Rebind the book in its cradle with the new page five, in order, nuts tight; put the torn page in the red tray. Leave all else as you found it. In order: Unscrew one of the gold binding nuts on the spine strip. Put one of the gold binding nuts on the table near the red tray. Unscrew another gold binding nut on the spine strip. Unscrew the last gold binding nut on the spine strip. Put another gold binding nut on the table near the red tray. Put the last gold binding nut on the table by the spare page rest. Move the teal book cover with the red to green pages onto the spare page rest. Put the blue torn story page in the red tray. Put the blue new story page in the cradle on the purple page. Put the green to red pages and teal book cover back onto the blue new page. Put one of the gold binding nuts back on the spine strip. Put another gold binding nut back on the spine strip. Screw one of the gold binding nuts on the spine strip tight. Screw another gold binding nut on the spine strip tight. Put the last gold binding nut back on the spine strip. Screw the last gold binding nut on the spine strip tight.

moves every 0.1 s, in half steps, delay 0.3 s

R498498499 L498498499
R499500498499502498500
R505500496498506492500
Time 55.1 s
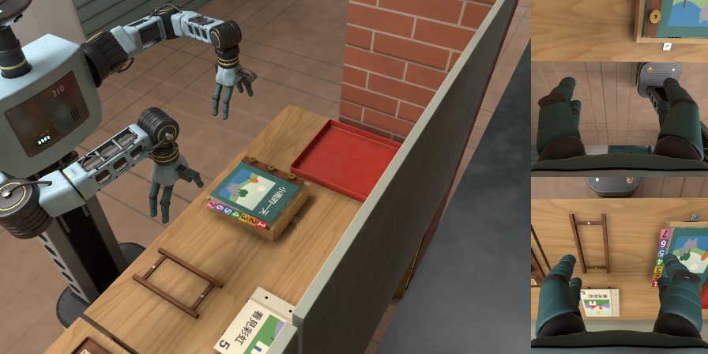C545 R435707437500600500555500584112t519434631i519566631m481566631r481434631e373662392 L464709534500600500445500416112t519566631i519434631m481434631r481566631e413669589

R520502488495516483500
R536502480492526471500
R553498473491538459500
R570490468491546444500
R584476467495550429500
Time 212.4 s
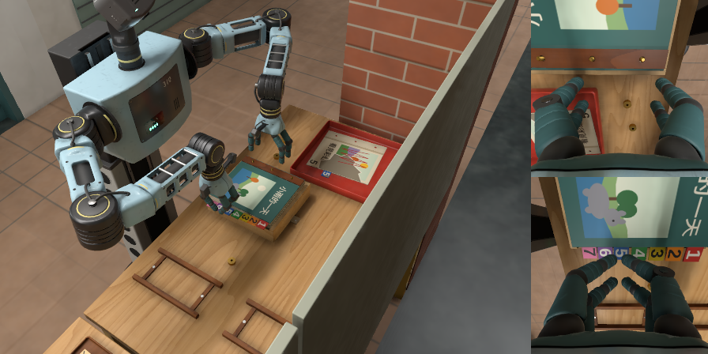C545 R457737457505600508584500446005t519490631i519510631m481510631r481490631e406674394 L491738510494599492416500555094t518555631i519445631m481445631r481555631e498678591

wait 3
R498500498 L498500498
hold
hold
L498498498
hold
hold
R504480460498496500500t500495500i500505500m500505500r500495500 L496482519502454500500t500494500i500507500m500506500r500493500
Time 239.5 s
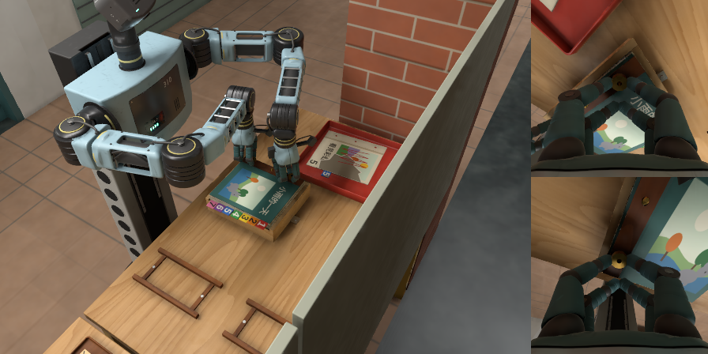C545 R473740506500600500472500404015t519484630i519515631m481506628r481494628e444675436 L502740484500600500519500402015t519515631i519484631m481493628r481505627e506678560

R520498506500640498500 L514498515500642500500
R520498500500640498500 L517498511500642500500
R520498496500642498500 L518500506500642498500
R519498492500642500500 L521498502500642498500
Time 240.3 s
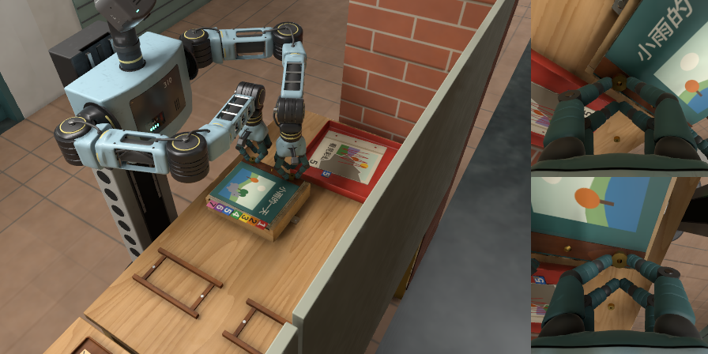C545 R480740508500600500412500548015t519484630i519516631m481506628r481494628e445677441 L507740490500600500400500503015t519515631i519484631m481493628r481505627e506677566

R501498477500634500500 L510498481498634498500e502500479
R499498484500592500500t500509497i499482492 L505498485500592498500
R496498493500544500500 L500498492500544500500
hold
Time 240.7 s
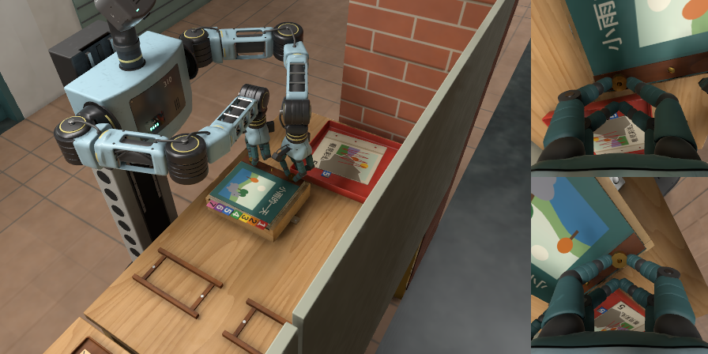C545 R482740505500600500482500598015t519484630i519516631m481506628r481494628e445677439 L511740488500600500439500580015t519515631i519484631m481493628r481505627e506676564

R498498498500502500500t500507498i499487495m500499499r500501499 L498498498500502500500
Rt500504499i499492497m500503501r500497501
Rt500503499i499494498m500502501r500498501 Lt500492497i500513495m500504498r500496498
Rt500501499i500498499m500499500r500501500 L498498498500498500500t500497499i500504498m500501499r500499499
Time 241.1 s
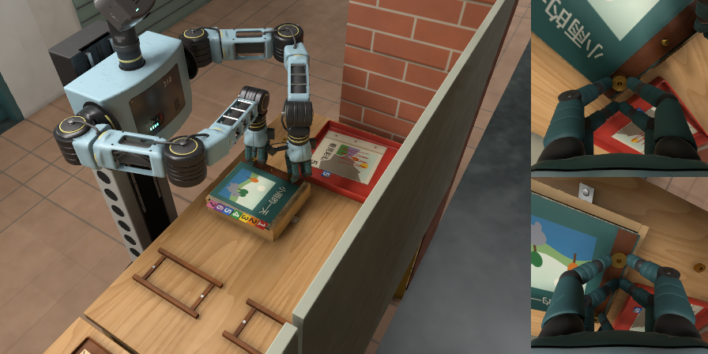C545 R482740503500600500523500597015t519484631i519515631m481506628r481494628e444677437 L512740486499600500476500597015t519515631i519484631m481493628r481505627e506676562

R498498500500496500500t500499500i500501500m500500499r500501500 L498496498500496500500t500501500i500499500m500499500r500501500
R498496502500486500500t500497500i500503500m500502500r500498500 L496496501500486500500t500503500i500497500m500497500r500503500
R499494504500468500500t500495500i500505500m500506500r500494500 L495494505500468500500t500504500i500495500m500495500r500505500
R496496511500432500500t500491500i500508500m500513502r500487502 L492496510500432500500t500509499i500491500m500487502r500514502
R495498515500396500500t500495500m500514502r500487502 L487496515500396500500i500493500m500487503r500514503
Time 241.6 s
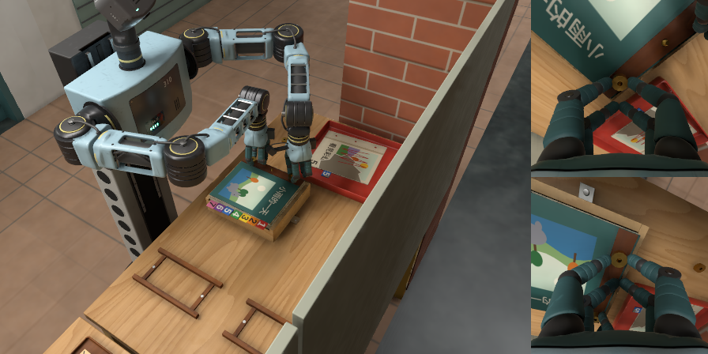C545 R482740503500600500521500598019t519482631i519517631m481508628r481492628e444677437 L512740486500600500475500597018t519518631i519483631m481492628r481507628e506676562

R492498520500372500500m500511502r500489502 L483498516500372500500t500504500i500496500m500489503r500512503
R488498519500364500500 L481498514502364500500
R483498516500362500500m500504501r500496501 L477500509502362500500m500496501r500504501e500498508
R478500513500362500500 L476500503500362500500r500503500e500494500
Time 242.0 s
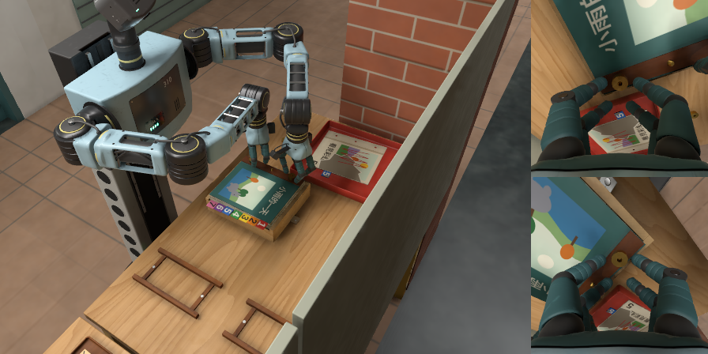C545 R482739505500600500474500597033t519475631i519524631m481520630r481481630e445677439 L510739488500600500433500574034t519526631i519476631m481481630r481519630e506676564

R477500509500362500500 L475498497500360500500r500502500e500498500
R477498505500362500500 L476498495500360500500e501502494
R475498499500362500500 L477498491500362502500m500499500
R476498495502362500500 L481500486500362502500
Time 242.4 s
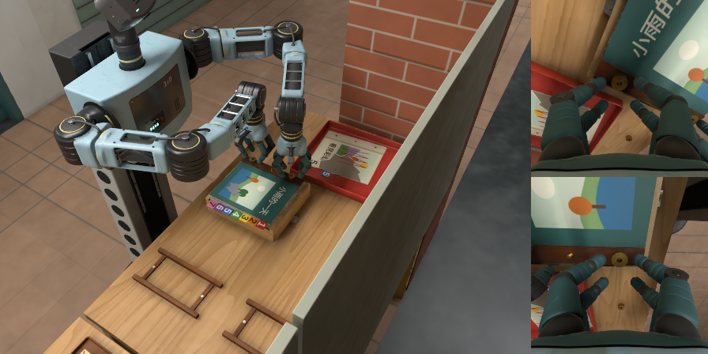C545 R480739508500600500410500543034t519475631i519525631m481524631r481476631e445677441 L507739490500600500400500497035t519526631i519475631m481476631r481524631e506676566

R477500491502362500500 L484500481500362500500
R481500486500362500500 L487498480500362500500
R484500483500362500500 L491498479500362500500
R487498480500362500500 L495498479500362500500e501502475
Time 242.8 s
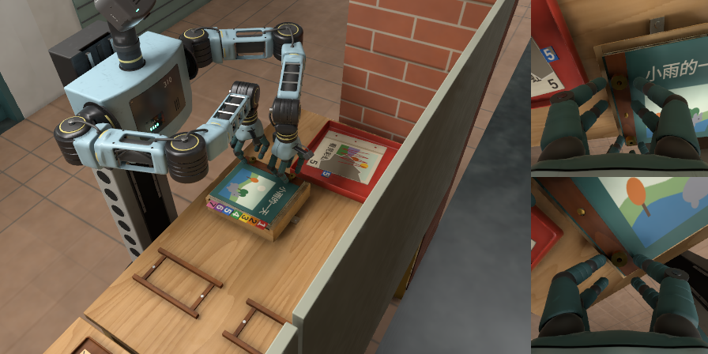C545 R476739509500600500409500458034t519475631i519526631m481525631r481476631e445676439 L503739488499600500439500421035t519526631i519475631m481475631r481525631e506677564

R491498477500362500500 L501500477502362500500e501500475
R495498477500362500500 L505500478500362500500e501496475
R501500477500362500500 L510498481500362500500e500500480
R506500480500362500500 L513498485500362500500
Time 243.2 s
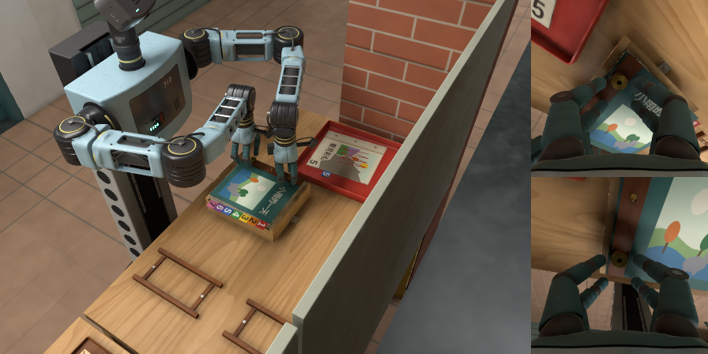C545 R473739505500600500485500401034t519475631i519526631m481525631r481476631e443676435 L503739484500600500532500405035t519526631i519475631m481475631r481525631e506677560

R510498481500362500500 L516498490500362500500
R513500485500362500500i500498500m500499500r500501500 L519500494500362500500m500501500
R516500488500362500500t500504499i500493498m500494498r500506498 L520500498500362500500t499496499i500506499m500506499r500494499
R517500494500362500500t500501500i500499500m500499500r500501500 L519500502500362500500t499497500i500502500m500502500r500498500
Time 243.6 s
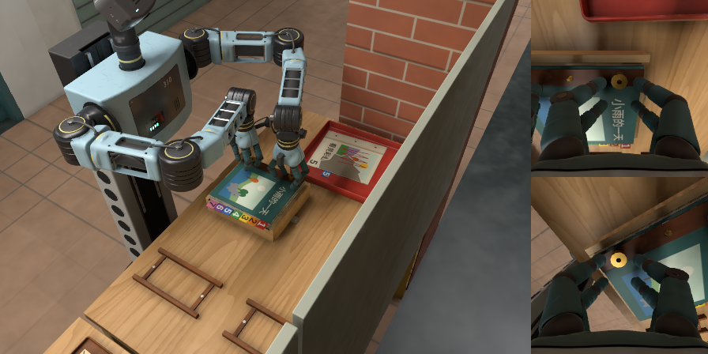C545 R474739501500600500558500419034t519475631i519526631m481525631r481476631e443675433 L505739481500600500589500454035t519526631i519475631m481475631r481525631e506677557

R518500498500360500500t500504499i500493498m500494499r500506499 L518500508500362500500t500496500i500506499m500506499r500494499
R519502502500360500500t500503501i500496501m500497501r500503501 L515500513500362500500t500497500i500504500m500504500r500497500e500500510
R518502508500362500500t500506501i500495501m500495501r500504501 L512502518500362500500t500494500i500505500m500505500r500495500e500500510
R515502511500370500500t500503499i500495499m500496499r500505499 L508502517500370500500t500496499i500505499m500505499r500495499e500500510
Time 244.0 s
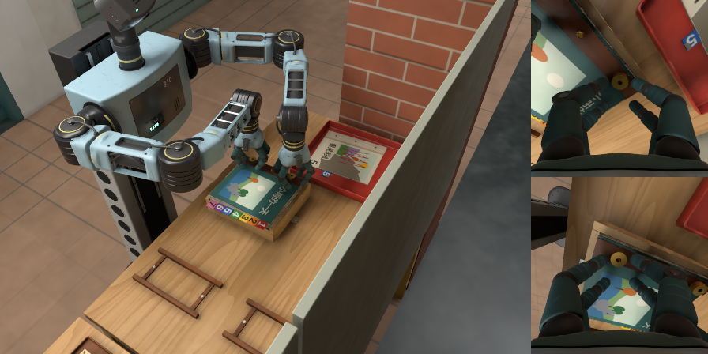C545 R477739500500600500600500493029t519477631i519522631m481522630r481478630e442675432 L509739481500600500592500539029t518523631i519478631m481478631r481522631e506678557

R510500508500410500500t500504500i500496500m500497500r500504500 L505500511500410500500t500497500i500503500m500503500r500497500e500502508
Rt500501500i500499500m500496500r500505500 L501498506500456500500t500501501i500501501m500504501r500497501e500502500
R498498498502488498500t500499501i500500501 Li500499501m500503501r500497501
Rt500499500m500497501 Lt500501500m500503500r500497500
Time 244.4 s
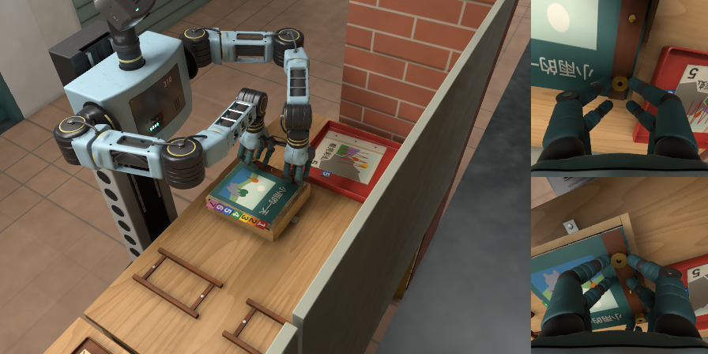C545 R481740501499600500572501569019t519482631i519517631m481517630r481483631e443676435 L511740484500600500533500595019t518518630i519483630m481483630r481517630e506679559

Rt500504499i500494498m500497499r500503499 Lt500496499i500505499m500503499r500497499
R498500500500500500500t500509497i500487495m500492496r500509496 Lt500491497i500512496m500510496r500491496
Rt500512495i500482492m500487493r500514493 Lt500488496i500518493m500515493r500486494
Rt500511496m500489495 Lt500489496
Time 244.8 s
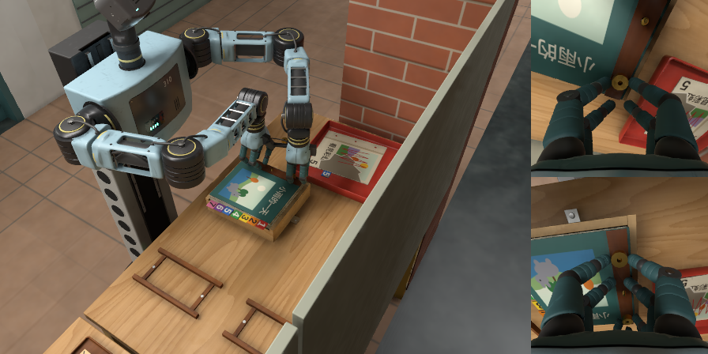C545 R481740501500600500564500577021t519481631i519518632m481514631r481487631e443676435 L512740484500600500522500598021t518519631i519482631m481487631r481514631e506679560

R496498499500508500500i500483493m500492497r500508497 L496498499500508500500t500489496i500517493
R489498496500550500500t500507498i500488496m500498500r500502500 L492498492500550500500t500491497i500514495m500505498r500495498
R484498491500596500500t500505499i500492498m500502501r500498501 L487498487500596500500t500494499i500509497m500501500r500499500
R477498491500628500500 L484498483500628500500m500500501r500500501
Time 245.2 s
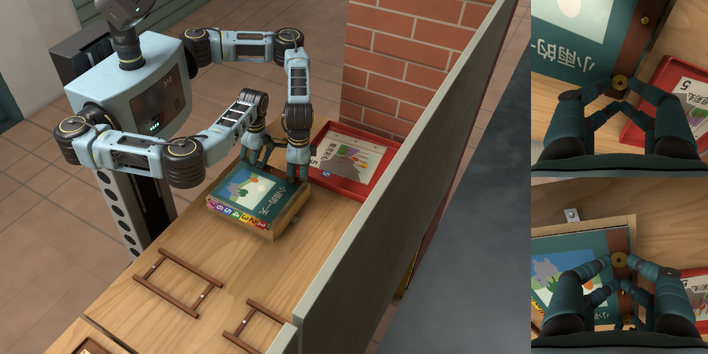C545 R481740501500600500564500577016t519484630i519516631m481507627r481495627e444676435 L512740484500600500522500597016t518517631i519484631m481495628r481507628e506679560

R476498493500638500500t500507498i500490497m500499500r500501500 L480498484500638500500t500493498i500510496m500502499r500498499
R475498497500642500500i500489496m500497499r500503499 L479498488500640500500t500492497i500512496m500504498r500496498e500492484
R476498501500642500500t500508497i500487495m500495498r500505498 L476498493500640498500t500491497i500513495m500506497r500494497
R477498507500642500500t500509496i500486494m500494497r500506497 L475498497500642498500t500490496i500515494m500507497r500493497
